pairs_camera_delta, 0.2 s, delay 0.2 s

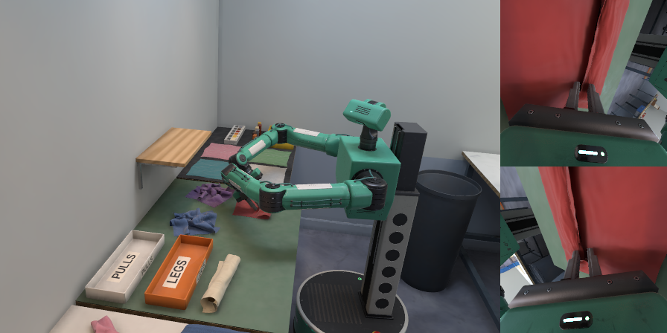R 61 134 2049, 59 78 20, -79 50 36, 16. L 35 191 1913, 60 77 22, 78 -50 -37, 16. Base. Camera 1754, 5 -92 -39

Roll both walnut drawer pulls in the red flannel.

R: position x=-15 y=-2 z=+1 rotation rx=+1.0 ry=-1.6 rz=+3.7 | L: position x=-15 y=-1 z=+2 rotation rx=+0.9 ry=-1.7 rz=+4.1 | base forward=+0 left=+0 turn_left=+0.0
